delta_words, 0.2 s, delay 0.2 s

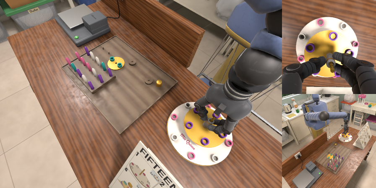R 235 467 166, 5 100 -6, 69 -7 -72, 13, tips 0 -18 177, 15 17 178, -15 18 178. Camera 594, 0 86 50, 100 0 0

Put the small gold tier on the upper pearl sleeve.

R right 1 up 5 tipaway 0 open 13t500494500i500506500m500506500
